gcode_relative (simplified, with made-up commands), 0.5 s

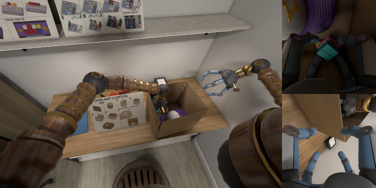R 552 -584 318, 23 67 -71, 83 24 50, 99, tips 0 -60 179, 59 0 179, 0 59 179, -60 0 179. L 559 -239 75, 5 2 -100, -76 65 -2, 82, tips 0 50 179, 51 0 179, 0 -52 179, -51 0 179. Base. Camera 111 -20 905, 61 -11 -78, -18 -98 0

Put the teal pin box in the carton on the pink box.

T1 G91 G1 X0.0 Y0.0 Z0.0 A0.0 B0.0 C0.0 S99.8
T2 G91 G1 X0.3 Y0.2 Z27.2 A0.0 B0.0 C0.0 S82.1
T2 M100 (index) -1.2 0.5 0.5
T2 M100 (middle) 0.2 1.2 -0.3
T2 M100 (ring) 1.7 0.0 -0.3
